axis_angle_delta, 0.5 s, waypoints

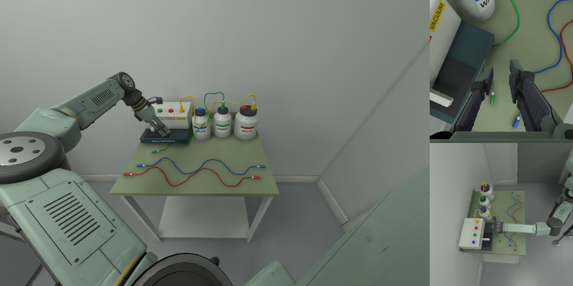R 836 -111 151, -5 -40 -91, -99 11 0, 26. Base. Head -30 41. Camera 229 -42 555, 65 -38 -66, -50 -87 0

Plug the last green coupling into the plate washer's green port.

position: 3.1 5.9 -8.3; rotation: 0.99 -0.12 -0.06 23.7
base: 0.0 0.0 0.0
